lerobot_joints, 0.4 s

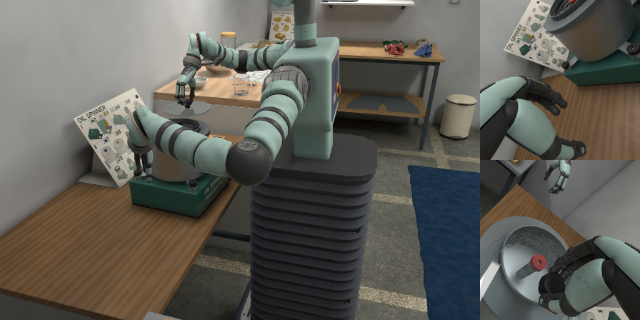R joints 69 40 -44 113 106 -92 34, 419 -7 1075, -1 -1 -100, 30 95 -1, 24, tips 13 20 104, 20 56 105, 5 57 105. L joints -5 78 10 116 116 -73 -6, 381 378 992, 0 0 -100, -70 72 0, 46, tips 13 -10 105, 20 -69 106, 5 -69 106. Torso joints 287. Base. Camera -149 1238 1501, 26 -86 -43, -96 -29 -1
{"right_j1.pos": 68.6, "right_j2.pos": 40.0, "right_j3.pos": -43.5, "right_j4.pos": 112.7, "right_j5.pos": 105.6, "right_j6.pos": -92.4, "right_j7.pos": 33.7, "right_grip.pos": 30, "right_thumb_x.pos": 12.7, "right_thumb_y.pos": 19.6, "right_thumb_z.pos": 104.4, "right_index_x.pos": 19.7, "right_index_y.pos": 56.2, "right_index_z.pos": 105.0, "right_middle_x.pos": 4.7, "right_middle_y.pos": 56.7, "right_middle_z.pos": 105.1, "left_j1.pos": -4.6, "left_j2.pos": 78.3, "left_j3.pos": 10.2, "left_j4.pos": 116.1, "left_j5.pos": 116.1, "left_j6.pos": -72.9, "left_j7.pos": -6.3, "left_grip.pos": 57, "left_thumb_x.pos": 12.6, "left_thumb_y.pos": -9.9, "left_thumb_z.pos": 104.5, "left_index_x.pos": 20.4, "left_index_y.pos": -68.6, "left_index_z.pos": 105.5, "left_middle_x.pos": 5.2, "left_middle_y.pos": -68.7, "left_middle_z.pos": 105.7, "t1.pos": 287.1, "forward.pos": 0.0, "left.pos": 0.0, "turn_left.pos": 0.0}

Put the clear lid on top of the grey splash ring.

{"right_j1.pos": 72.6, "right_j2.pos": 28.4, "right_j3.pos": -47.4, "right_j4.pos": 102.5, "right_j5.pos": 99.8, "right_j6.pos": -90.8, "right_j7.pos": 32.1, "right_grip.pos": 12, "right_thumb_x.pos": 12.7, "right_thumb_y.pos": 32.6, "right_thumb_z.pos": 101.4, "right_index_x.pos": 18.8, "right_index_y.pos": 49.7, "right_index_z.pos": 103.1, "right_middle_x.pos": 5.0, "right_middle_y.pos": 50.9, "right_middle_z.pos": 103.1, "left_j1.pos": -4.7, "left_j2.pos": 78.3, "left_j3.pos": 10.2, "left_j4.pos": 116.4, "left_j5.pos": 116.0, "left_j6.pos": -72.8, "left_j7.pos": -6.1, "left_grip.pos": 57, "left_thumb_x.pos": 12.5, "left_thumb_y.pos": -10.0, "left_thumb_z.pos": 104.5, "left_index_x.pos": 20.4, "left_index_y.pos": -68.6, "left_index_z.pos": 105.5, "left_middle_x.pos": 5.2, "left_middle_y.pos": -69.6, "left_middle_z.pos": 105.7, "t1.pos": 286.9, "forward.pos": 0.0, "left.pos": -0.2, "turn_left.pos": 0.0}
